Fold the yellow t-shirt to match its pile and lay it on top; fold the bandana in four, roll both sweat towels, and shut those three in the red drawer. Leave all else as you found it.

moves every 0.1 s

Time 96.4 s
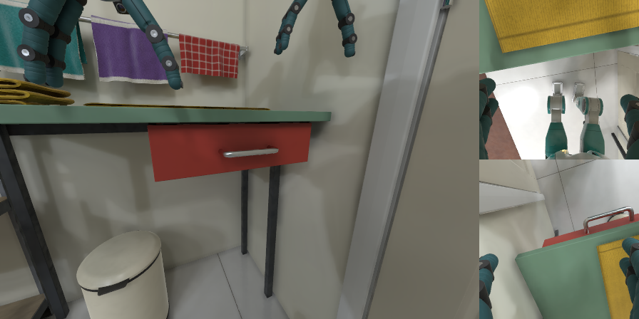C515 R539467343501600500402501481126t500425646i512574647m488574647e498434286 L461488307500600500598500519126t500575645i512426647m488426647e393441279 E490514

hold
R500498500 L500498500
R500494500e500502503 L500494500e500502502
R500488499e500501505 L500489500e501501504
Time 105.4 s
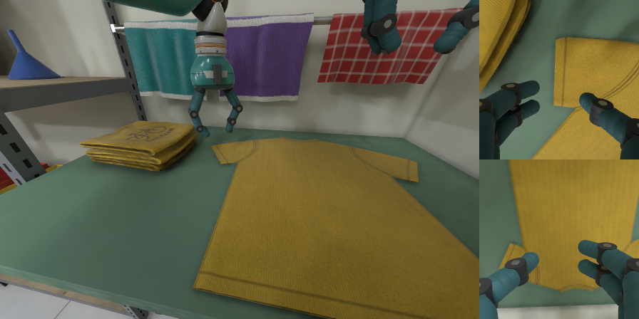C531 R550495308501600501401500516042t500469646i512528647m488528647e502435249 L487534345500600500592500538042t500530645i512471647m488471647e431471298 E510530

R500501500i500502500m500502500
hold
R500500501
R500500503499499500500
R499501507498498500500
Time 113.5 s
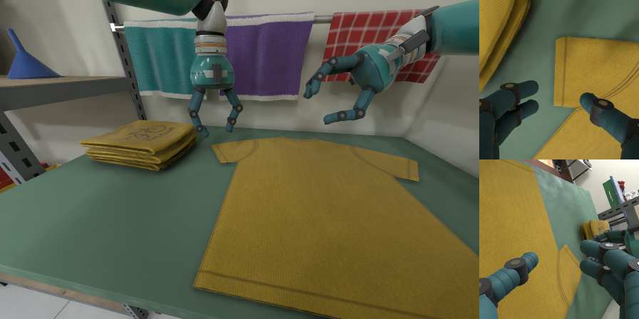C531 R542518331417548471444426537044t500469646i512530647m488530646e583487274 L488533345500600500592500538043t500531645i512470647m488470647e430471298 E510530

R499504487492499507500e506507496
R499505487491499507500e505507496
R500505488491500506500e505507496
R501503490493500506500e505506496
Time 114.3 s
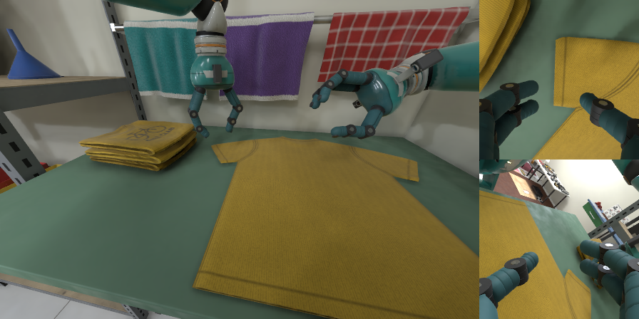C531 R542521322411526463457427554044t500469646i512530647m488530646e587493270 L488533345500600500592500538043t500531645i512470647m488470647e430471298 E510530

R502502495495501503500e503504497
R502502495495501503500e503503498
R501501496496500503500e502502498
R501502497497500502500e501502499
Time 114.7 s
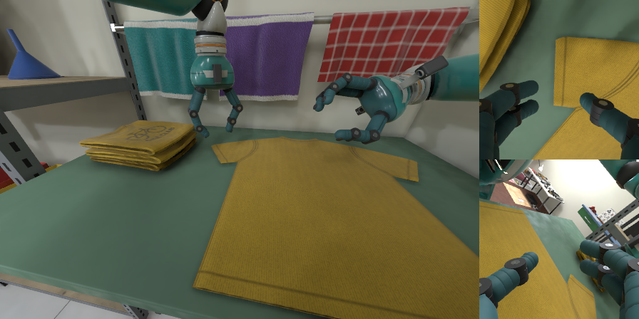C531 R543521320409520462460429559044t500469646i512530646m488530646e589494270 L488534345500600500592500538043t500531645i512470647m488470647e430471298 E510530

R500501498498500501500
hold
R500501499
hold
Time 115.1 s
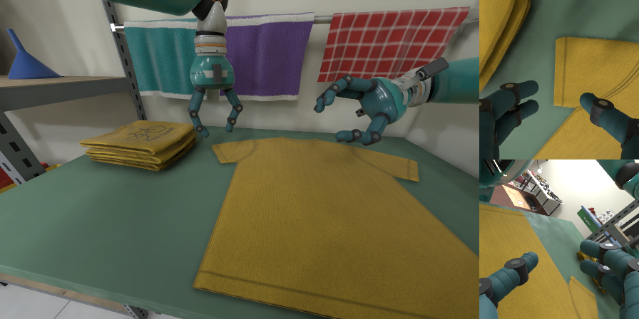C531 R543522320409519462461430559044t500469646i512530647m488530646e589495269 L488533345500600500592500538043t500531645i512470647m488470647e430471298 E510530

hold
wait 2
R497500499499499499500
R492500497499497496500
R486501495498495493500
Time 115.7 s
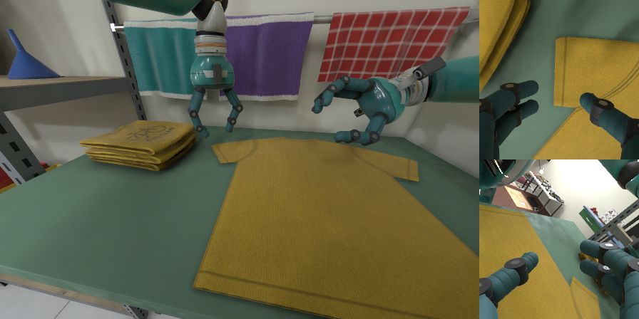C531 R542522319411521460458431559044t500469646i512530646m488530646e589494269 L488533345500600500592500538043t500531645i512470647m488470647e430471298 E510530

R481501492498493489500
R476502489498491486500
R474503487499490483500
R471504485500489480500
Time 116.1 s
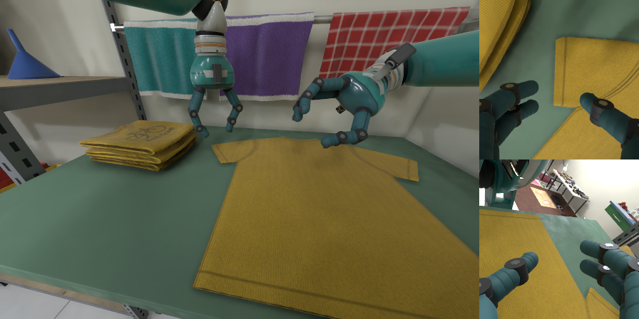C531 R532523314422536449438444554044t500469646i512530647m488530646e587492271 L488533345500600500592500538043t500531645i512470647m488470647e430471298 E510530

R470504483502489478500e491492506
R471506481504490477500e491493505
R472507479506491476500e491490505
R473506479510492475500e491488506
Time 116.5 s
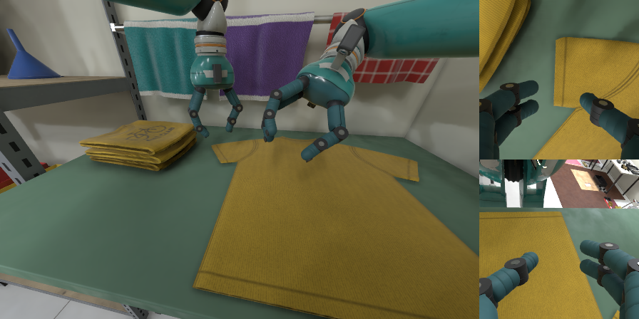C531 R520526306449562441414467540044t500469646i512530646m488530646e583488273 L488533345500600500592500538043t500531645i512470647m488470647e430471298 E510530

R475507479512492476500e491488506
R477506480514494478500e490488506
R479505481517495481500e491488505
R480504481518495484500e491488504
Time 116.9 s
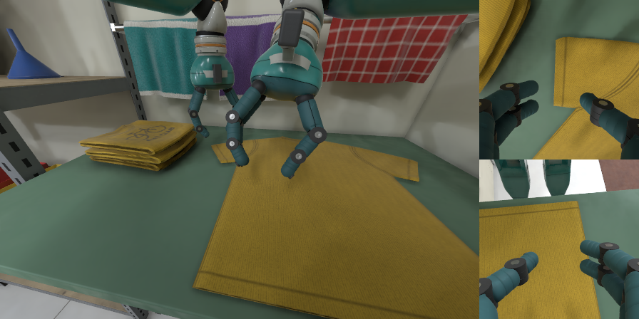C531 R510529297479586454404491526044t500469646i512530646m488530646e579482276 L488533345500600500592500538043t500531645i512470647m488470647e430471298 E510530

R482504481518496486500e491489504
R484502482518497490500
R485501483517497493500
R487501484515497495500
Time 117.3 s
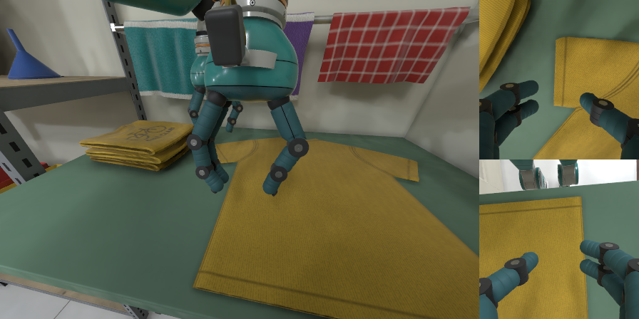C531 R503531289497598479402501520044t500469646i512530647m488530646e575477277 L488533345500600500592500538043t500531645i512470647m488470647e430471298 E510530

R488500486513497497500
R490500488511497499500
R492499490509498500500
R495499492506499500500
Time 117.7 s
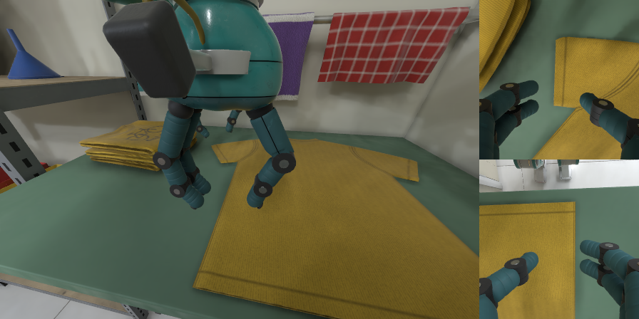C531 R499531284500600496401500517044t500469646i512530646m488530646e573475278 L488533345500600500592500538043t500531645i512470647m488470647e430471298 E510530

R497500495503499500500
R499500498
hold
R500500500500500500500
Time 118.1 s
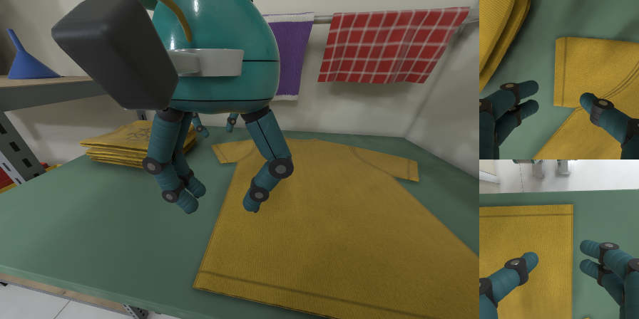C531 R498530283500600499401500516044t500469646i512530646m488530646e572475278 L488533345500600500592500538043t500531645i512470647m488470647e430471298 E510530

R500500500
hold
R501504500 L502503502
R501510500 L504508504
R501514500 L505512505
R501515500501500500500 L505512506
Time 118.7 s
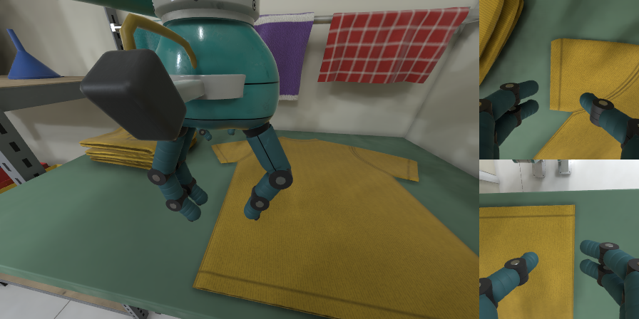C531 R498534283500600499401500516044t500469646i512530646m488530646e572477278 L489536347500600500592500538043t500531645i512470647m488470647e433473298 E510530

R501515499 L505511505500499500500
R501514499 L505511504
R501514500 L504512504
R501515500 L503512503
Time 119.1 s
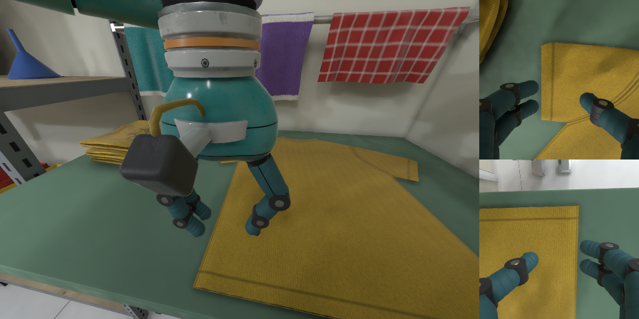C531 R499541283500600500401500516044t500469646i512530646m488530646e573480277 L491541349500600500592500539043t500531645i512470647m488470647e437476298 E510530

R501515500 L502512502
R500514500 L502513501
R500510500 L501510501
hold
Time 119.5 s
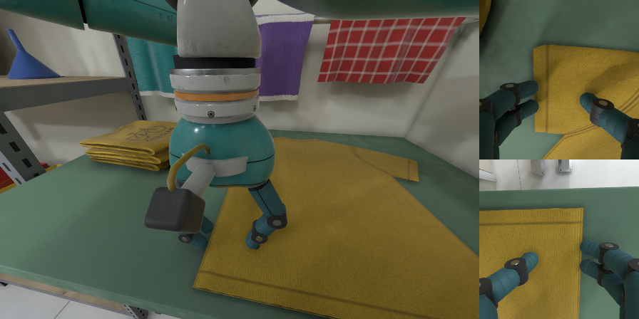C531 R499546283500600500401500516044t500469646i512530646m488530646e573484277 L492546350500600500592500539043t500531645i512470647m488470647e439478298 E510530

hold
R500502500 L500501500
R500503500 L500503500
R500502500 L500503500
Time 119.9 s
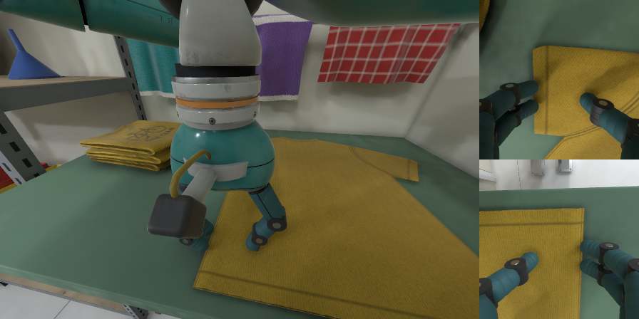C531 R499547283500600500401500516044t500469646i512530647m488530646e573484277 L492547350500600500592500539043t500531645i512470647m488470647e439479298 E510530

R500501500
hold
hold
R500502500 L500502500
R500503500 L500504500
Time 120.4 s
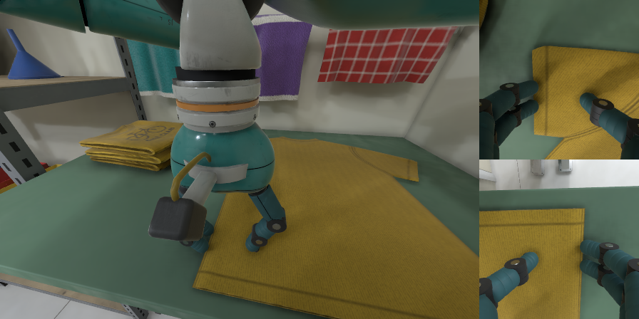C531 R499548283500600500401500516044t500469646i512530646m488530646e573485277 L492547350500600500592500539043t500531645i512470647m488470647e439479298 E510530

hold
R500501500 L500503500
hold
hold
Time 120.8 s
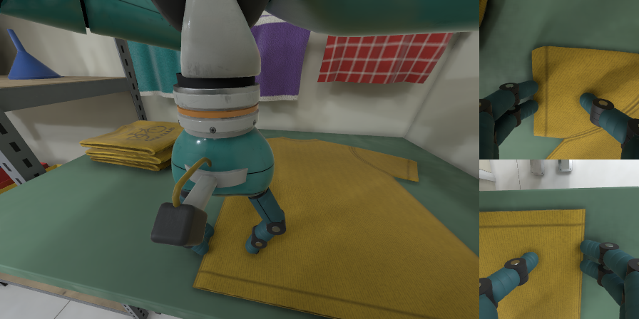C531 R499549283500600500401500516044t500469646i512530646m488530646e573485277 L492548350500600500592500539043t500531645i512470647m488470647e439479298 E510530

R501502501
R502503500
R502503500 Lt500501501
hold
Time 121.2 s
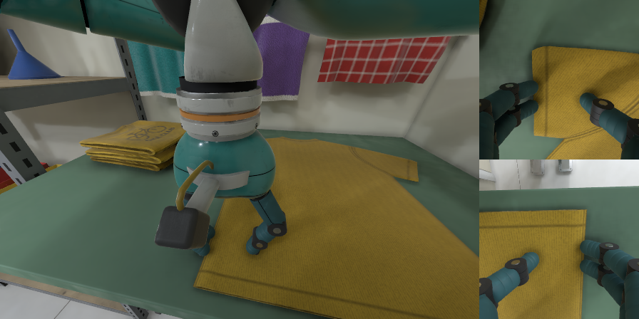C531 R499549283500600500401500516043t500470645i512530646m488530646e573485277 L492548350500600500592500539043t500531646i512470647m488470647e439479298 E510530

Rt500499500
hold
Rt500504500i500496500m500496500 Lt500496500i500504500m500504500
R502502500t500510500i500489500m500489500 L501503500t500492500i500508500m500508500
R503502500t500508498i500494499m500494499 L502503501t500491498i500507499m500507499
R504502500t500516495i500487497m500487497 L503503501t500482494i500513496m500513496
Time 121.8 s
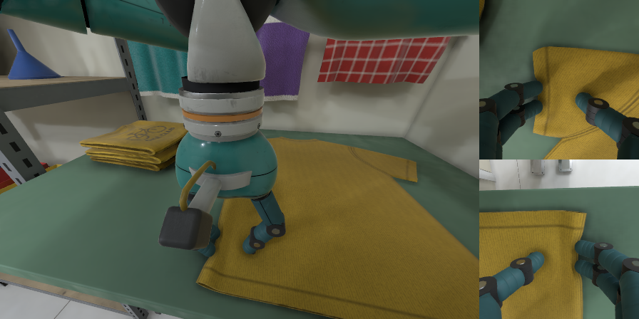C531 R500549283500600500401500516029t500477645i512523646m488523646e574485277 L492548350500600500592500539031t500525645i512476646m488476646e440479298 E510530

Rt500522491i500483494m500483494e503497500 L502503501t500477491i500518494m500518494
R503501500t500518493 L502501501
Rt500511496i500490497m500490497 L502500501t500489497i500510498m500510498
R502500499t500503500i500496500m500496500 L503500501t500497500i500504500m500504500
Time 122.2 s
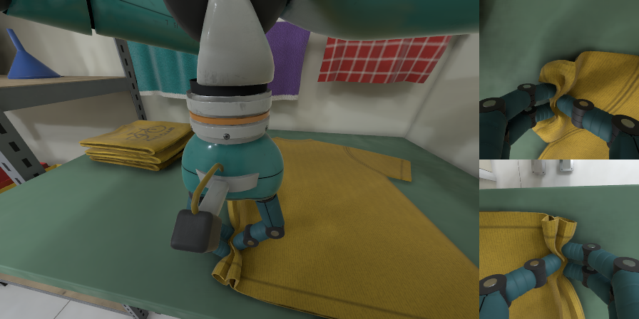C531 R501549283500600500401500516000t500493639i512510642m488511642e575485276 L493548350500600500592500539000t500506639i512489642m488490642e441480298 E510530

R503500499t500499502i500499501m500499501 L503500501t500500502i500502501m500501501
Rt500497503i500501502m500500502 Lt500502502i500500501m500500501
Rt500497503i500502502m500501502 Lt500503503i500499502m500499502
Rt500497503i500502502 Lt500504502m500499501
Rt500497502m500501501 Lt500503502i500499501m500499501
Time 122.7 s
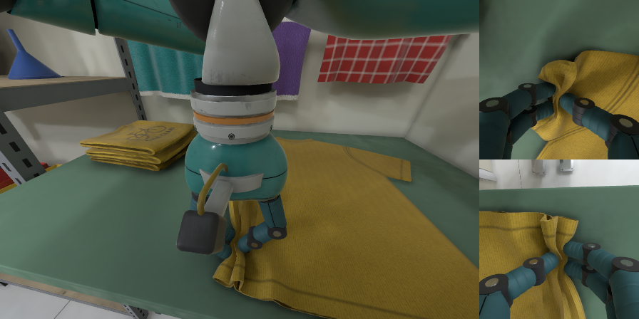C531 R502549282500600500401500516005t500490643i512513645m488512645e576484276 L494548351500600500592500539005t500510643i512488645m488488645e442479298 E510530

Lt500503502m500499501
R500501500 Lm500498501
Rt500497502i500501501m500501501 L500502500t500502501i500498501
hold
Lt500502501
hold
Ri500499500 Lt500503501
hold
R499502500t500496501i500501500m500501500 L499503500t500504502i500498501m500498501
R498502501t500490502i500507501m500507501 L497503499t500510502i500492501m500492501
R496502501t500483501i500514500m500514500 L496502498t500517502i500486501m500486501
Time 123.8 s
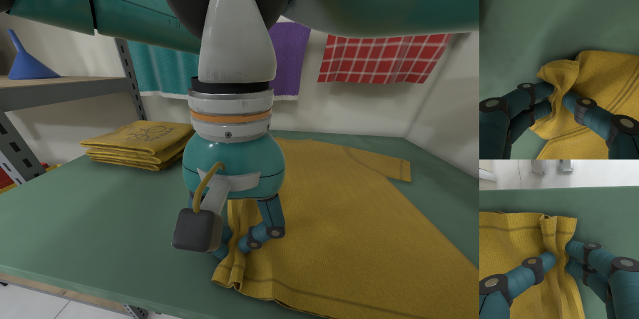C531 R501549283500600500401500516011t500487644i512515646m488515647e575484276 L493548351500600501592500539011t500513644i512486646m488485646e441479298 E510530

R496502501t500482501i500515500m500515500 L495503498t500517501i500485500m500486500
R496502501t500484501i500513500m500513500 L495503499t500515501i500487500m500488500
R496502501t500488501i500509500m500510500 L495503499t500512500i500490500m500491500
R496502501t500491501i500507500m500507500 L495503499t500509500i500492500m500494500
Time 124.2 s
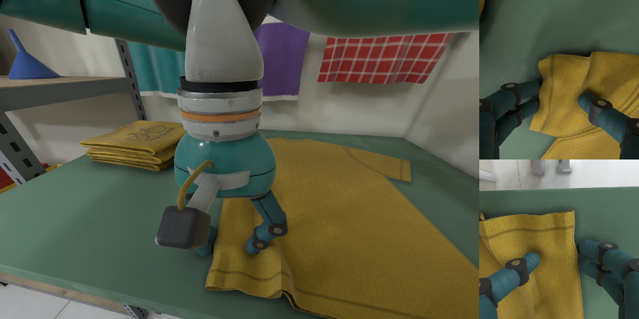C531 R499549283500600500401500516044t500470645i512530646m488530647e573484277 L492548350500600501592500539043t500530645i512470646m488470646e439479298 E510530

R496502502 L494503498t500507500m500496500
R496502501i500502500
R498502501m500501500 Lt500501500i500498500m500498500
Rt500500501i500498500m500500499 Lt500499501i500499501
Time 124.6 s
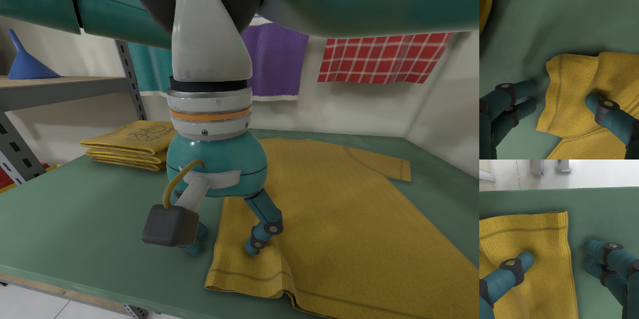C531 R498549283500600500401500516052t500464645i512534646m488534646e572485277 L490548349500600500592500539052t500536645i512467646m488468646e437479298 E510530

Rt500501500i500497500m500499499 Lt500498501i500500501m500500501
Rt500502500i500496500m500497500 Lt500497501i500501501
Rt500503500m500497501 L498503500t500497500m500503500
Rt500503500 Lt500496500i500502500m500503500
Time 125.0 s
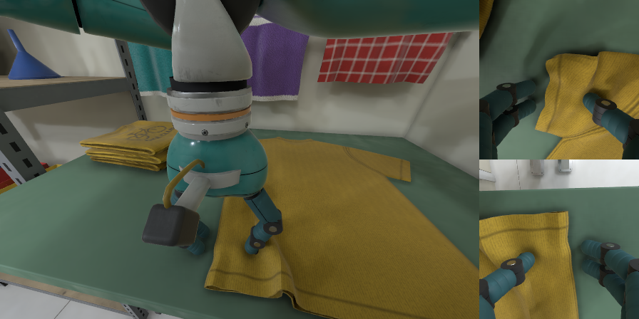C531 R498549283501600500401501516048t500466646i512531646m488531646e571485277 L490548349500600500592500539049t500534646i512468647m488468647e437479298 E510530

Rt500504500 Li500502500m500503500
Rm500499500 Lt500497500i500503500
Rt500503500 Lt500497500
Rt500503500m500499500 Li500503500
hold
Rt500503500m500498500
R500499501 L499500500i500502500
R499494501 L499495500
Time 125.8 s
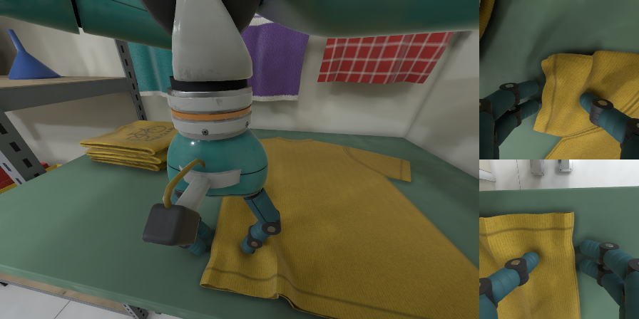C531 R498549283500600500401501516042t500470645i512530646m488529647e572484277 L490548349500600500592500539043t500530646i512471647m488470647e437479298 E510530

R499490501m500501500 L498491500i500501500
R499489500t500499500m500501500 L499488499i500499500
R499492499t500498500 L499492499t500501500
L500497500
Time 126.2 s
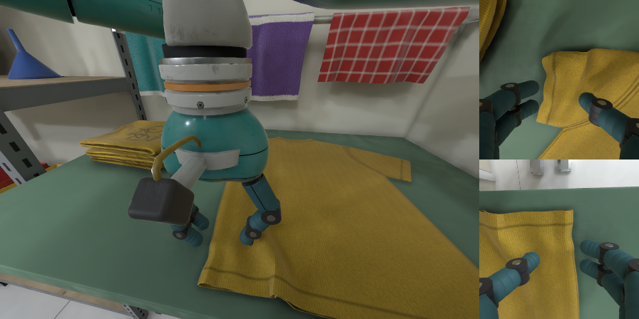C531 R497544283500600500401500516042t500470645i512530646m488530647e572482277 L490544349500600500592500539042t500530646i512471647m488471647e436477298 E510530

L500500500
hold
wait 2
Rt500505500i500495500m500495500 Lt500495500i500505500m500505500
Rt500512500i500488500m500488500 Lt500491500i500509500m500509500
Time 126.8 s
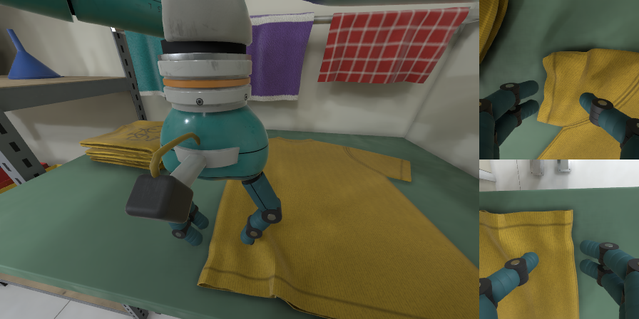C531 R497544283500600500401500516041t500470645i512529646m488529647e572482277 L490543349500600500592500539041t500530646i512471647m488472647e436477298 E510530

R500501499t500506500i500495500m500495500 Lt500494499i500505499m500505499
R500501498t500506498i500495499m500495499 L500501499t500497500i500503500m500503500
Rt500503500i500497500m500496500 Lt500495500i500505500m500505500
R500500499t500505499i500496499m500496499 L499501500i500504500
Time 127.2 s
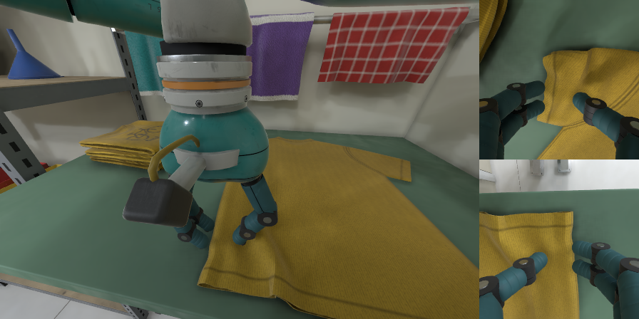C531 R497545283500600500401500516024t500479645i512521646m488521646e572482277 L490544349500600500592500539027t500522645i512478647m488478647e435477298 E510530

R500500499t500512496i500491497m500490497 L499501500t500498500i500502500m500502500
R500500499t500501500i500499500m500499500 Lt500491497i500507498m500507498
R500501499t500505498i500495499m500495499 L500501499t500499500i500502500m500502500
Rt500495503i500502502m500503502 Lt500496499i500503499m500503499
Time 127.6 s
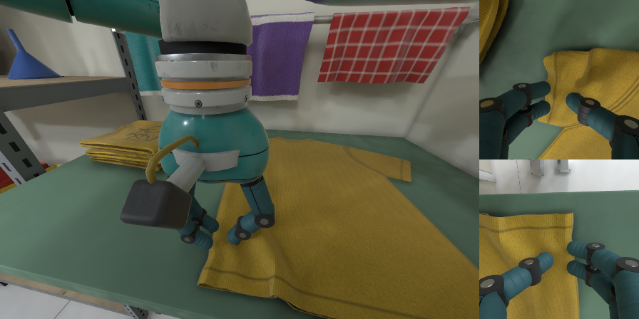C531 R497545282500600500401500516013t500485643i512516645m488515645e572482277 L489544348500600500592500539014t500515644i512484646m488484646e435477298 E510530

Rt500501500i500500501m500499500 Lt500503501i500499501m500498501
Rt500495502i500502501m500503501
Rt500497501
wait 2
L500499500
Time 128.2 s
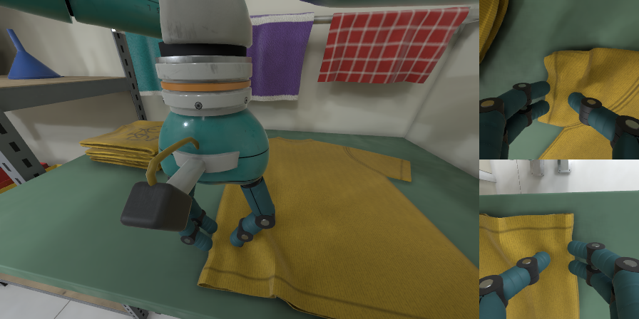C531 R497545282500600500401500516018t500482645i512517646m488517646e572482277 L489544348500600500592500539019t500518645i512482647m488482647e435477298 E510530

hold
hold
hold
R500503500 L500504500
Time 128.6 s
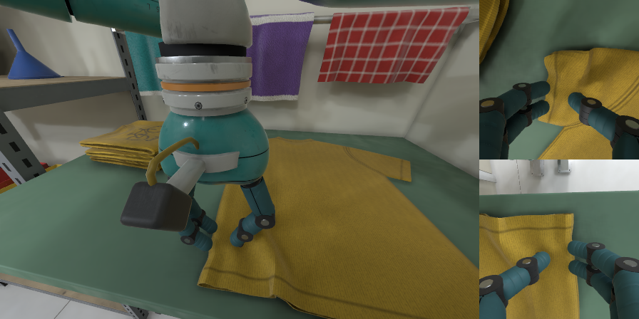C531 R497545282500600500401500516018t500482645i512517646m488517646e572482277 L489544348500600500592500539019t500518645i512482647m488482647e435477298 E510530

R500506500 L500507500
R500507500 L500508500
R500507500 L500507500
R500507500 L500507500
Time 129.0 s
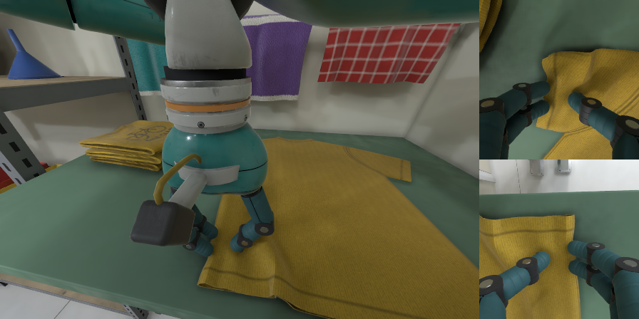C531 R497548282500600500401500516018t500482645i512517646m488517646e571484277 L489547348500600500592500539019t500518645i512482647m488482647e436478298 E510530

R500507500 L500507500
R500504500
R500502500
hold
Ri500501501 Lt500501501
Rt500503501i500497501m500497501 Lt500497501i500504500m500504500
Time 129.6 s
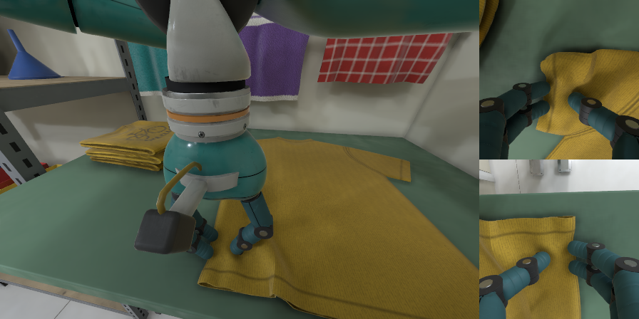C531 R497549282500600500401500516018t500482645i512517646m488517646e571485277 L489548349500600500592500539018t500518645i512483647m488483646e436479298 E510530

Rt500504500i500496500m500496500 Lt500496500i500505500m500505500
Rt500504500i500495500m500495500 Lt500495500i500505500
Rt500505500i500495500m500495500 L499503500t500495500i500505500m500505500
Ri500495500m500495500 Lt500496500i500505500m500504500
